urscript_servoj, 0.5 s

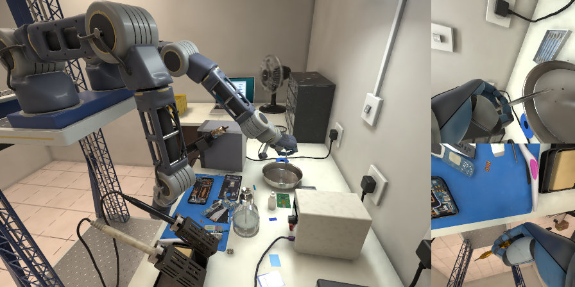R joints 15 81 -2 93 12 44 38, 505 -173 60, -61 71 -36, -10 -51 -85, 0, tips 20 36 102, 20 49 106, 4 41 103, -9 32 50. L joints -14 91 -5 46 96 -32 -94, 916 102 102, 9 47 -88, -98 -10 -15, 0, tips 15 -30 91, 16 -43 92, 5 -36 60, -8 -34 54. Torso joints 724. Camera 813 -630 516, -21 87 -45, 98 20 -6
servoj([0.2535, 1.4076, -0.0390, 1.6177, 0.2050, 0.7692, 0.6655]) # right
rq_move(255) # right
set_thumb([0.020, 0.036, 0.102]) # right
set_index([0.020, 0.049, 0.106]) # right
set_middle([0.004, 0.041, 0.103]) # right
set_ring([-0.009, 0.032, 0.050]) # right
servoj([-0.2388, 1.5963, -0.0948, 0.7994, 1.6745, -0.5515, -1.6471]) # left
rq_move(255) # left
set_thumb([0.015, -0.030, 0.091]) # left
set_index([0.016, -0.043, 0.092]) # left
set_middle([0.005, -0.036, 0.060]) # left
set_ring([-0.008, -0.034, 0.054]) # left
set_torso([0.724])

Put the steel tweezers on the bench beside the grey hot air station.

set_thumb([0.016, 0.041, 0.100]) # right
set_index([0.019, 0.041, 0.103]) # right
set_middle([0.005, 0.041, 0.103]) # right
servoj([-0.2413, 1.5604, -0.1005, 0.8444, 1.6643, -0.5458, -1.6310]) # left
set_thumb([0.015, -0.034, 0.090]) # left
set_index([0.016, -0.040, 0.090]) # left
set_middle([0.005, -0.036, 0.059]) # left
set_ring([-0.008, -0.034, 0.053]) # left
